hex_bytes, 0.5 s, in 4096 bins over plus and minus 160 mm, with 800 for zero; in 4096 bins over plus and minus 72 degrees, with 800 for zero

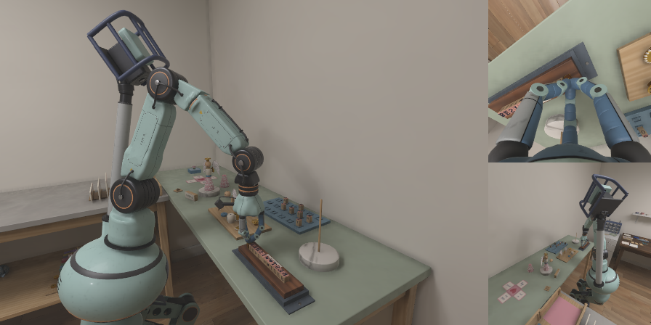R 7 398 701, -1 100 0, 51 0 86, 0, tips 0 -3 145, 4 4 147, -5 4 145. Base. Camera 458, 0 22 98, 100 2 0

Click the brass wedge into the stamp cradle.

80A8095AC7EE7C880EAAD8004989DBB6BA02AFE4BA9E9AC8804800800
